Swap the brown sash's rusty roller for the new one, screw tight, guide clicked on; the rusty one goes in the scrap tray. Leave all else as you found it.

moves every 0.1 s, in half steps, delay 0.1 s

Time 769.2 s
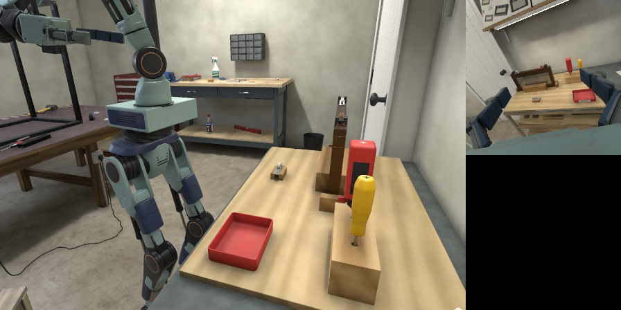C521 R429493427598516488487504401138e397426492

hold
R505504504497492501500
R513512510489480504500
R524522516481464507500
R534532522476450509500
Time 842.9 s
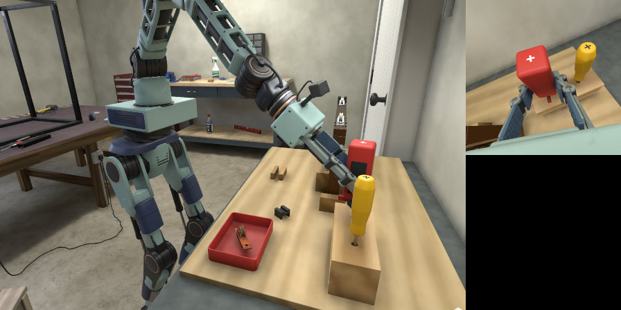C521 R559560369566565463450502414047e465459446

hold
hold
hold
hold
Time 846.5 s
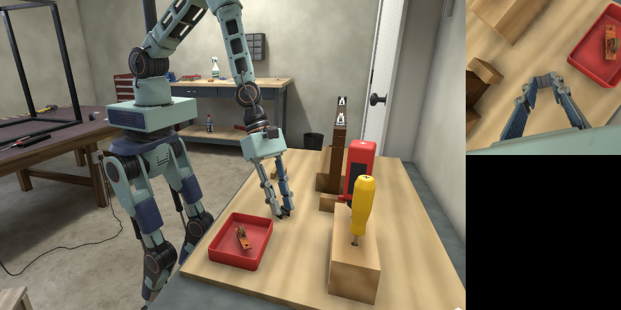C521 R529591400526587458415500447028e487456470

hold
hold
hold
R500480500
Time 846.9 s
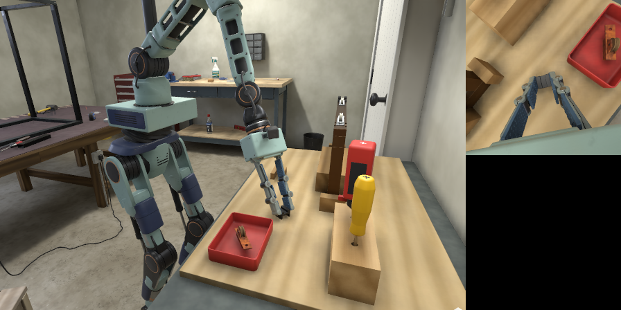C521 R529591400526587458415500447028e487456470

R503456504500502500500
R513430515500512500500
R523412526500524500500
R533404538500532500500e491456571
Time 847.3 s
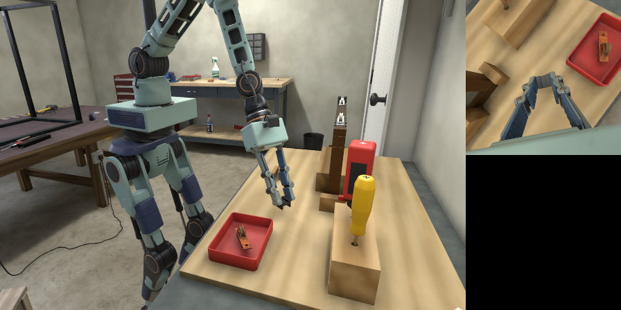C521 R531580402524587457412500452028e482447476

R537402539500536500500e497464576
R539404540500536500500e500472571
R537406539500536500500
R536406541499538502500
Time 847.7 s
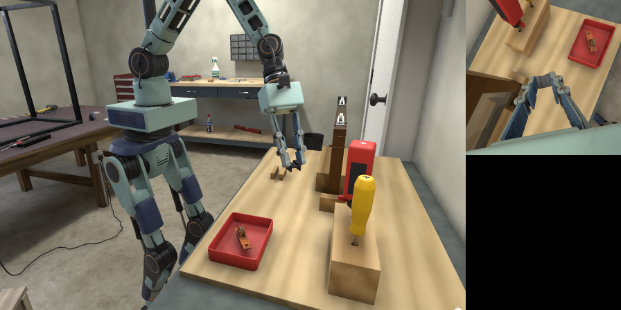C521 R539559410513587452403501476028e481440491

R539406540499538502500
R542410537500536500500
R548418529500536500500
R563440512500538500500
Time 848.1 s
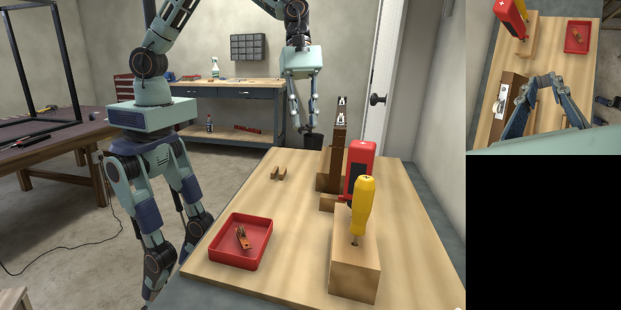C521 R547538419499587451400501503028e483440498

R577464496499538502500
R578490484499534502500
R567510479498526499500
R545522484499514497500
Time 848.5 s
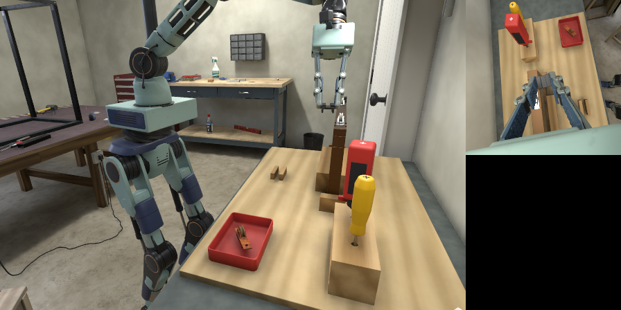C521 R562532418485587453405499530028e499459491

R522526491
R506518496
R501506498500500500500
hold
